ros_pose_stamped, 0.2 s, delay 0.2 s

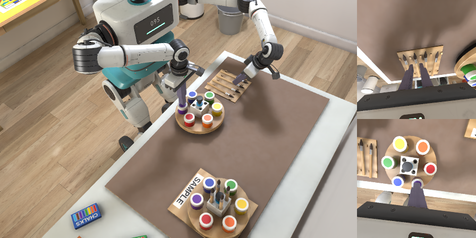R 394 -102 874, 0 0 -100, 14 -99 0, 0. L 450 192 813, -50 -7 -87, 14 -99 0, 22. Base. Camera 1004 -636 1790, -47 39 -79, 70 72 -6
right_pose: {position: {x: 0.3945, y: -0.1023, z: 0.8738}, orientation: {x: 0.997, y: 0.071, z: 0.001, w: 0.001}}
right_gripper: {position: 0.0000}
left_pose: {position: {x: 0.4501, y: 0.1921, z: 0.8130}, orientation: {x: 0.963, y: 0.071, z: -0.259, w: 0.017}}
left_gripper: {position: 0.0215}
base: {forward: 0.0000, left: 0.0000, turn_left: 0.000}

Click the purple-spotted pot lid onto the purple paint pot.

right_pose: {position: {x: 0.3884, y: -0.1095, z: 0.8432}, orientation: {x: 0.997, y: 0.072, z: 0.000, w: 0.003}}
right_gripper: {position: 0.0003}
left_pose: {position: {x: 0.4498, y: 0.1925, z: 0.8129}, orientation: {x: 0.963, y: 0.071, z: -0.259, w: 0.017}}
